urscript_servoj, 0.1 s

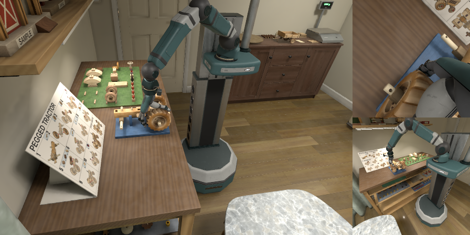R joints 57 51 82 45 34, 393 -453 935, 3 58 -81, -1 -81 -58, 96, tips 15 -21 118, 21 119 115, 4 120 117. Torso joints 719. Base. Camera 1228 -550 1560, -78 18 -59, 19 98 4
servoj([0.9931, 0.8949, 1.4286, 0.7856, 0.5978])
rq_move(0)
set_thumb([0.015, -0.021, 0.118])
set_index([0.021, 0.119, 0.115])
set_middle([0.004, 0.120, 0.117])
set_torso([0.719])
set_base([0.000, 0.000, 0.0000])

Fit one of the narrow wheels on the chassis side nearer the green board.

set_thumb([0.015, -0.028, 0.114])
set_index([0.021, 0.121, 0.114])
set_middle([0.004, 0.121, 0.116])
set_base([0.000, 0.000, 0.0006])
